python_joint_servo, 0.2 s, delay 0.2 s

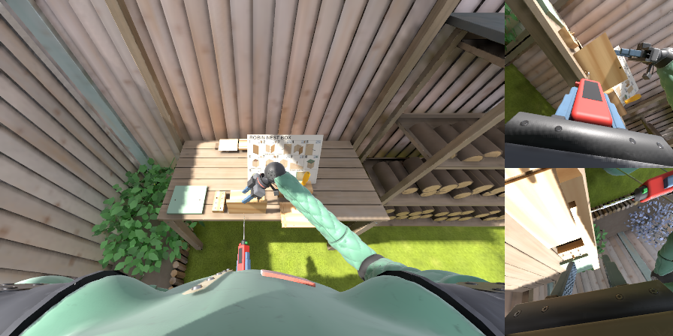R joints 12 23 -39 116 58 -84 143, 522 37 921, -12 63 -77, -99 -1 15, 48. L joints 8 32 -100 105 -84 -98 -27, 288 41 780, 100 2 0, 1 -71 70, 42. Torso joints 892. Base. Head 0 52. Camera 131 -1 1644, 61 0 -79, 0 -100 0
right.servo_j([0.209, 0.410, -0.682, 2.031, 1.019, -1.460, 2.494])
right.gripper.move(0.048)
left.servo_j([0.148, 0.558, -1.743, 1.833, -1.474, -1.711, -0.477])
left.gripper.move(0.042)
torso.move(0.892)
base.move(0.000, 0.000, 0.000)
head.move(0.000, 0.906)

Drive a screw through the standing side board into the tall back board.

right.servo_j([0.354, 0.339, -0.691, 1.800, 1.248, -1.702, 2.588])
left.servo_j([0.148, 0.558, -1.743, 1.833, -1.477, -1.713, -0.477])
left.gripper.move(0.032)
